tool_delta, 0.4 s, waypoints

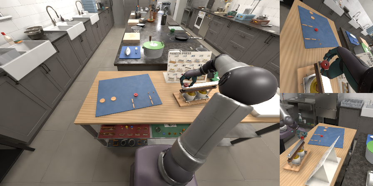R 341 470 508, 2 100 0, -86 1 50, 34, tips 16 21 125, 24 70 126, 7 70 126, -10 40 66, -22 39 60. Base. Head 0 48. Camera 1512, 0 74 67, 100 0 0

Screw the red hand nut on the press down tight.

R500498500499500468481t499504499i500494500m500495499l500500500 B500500500
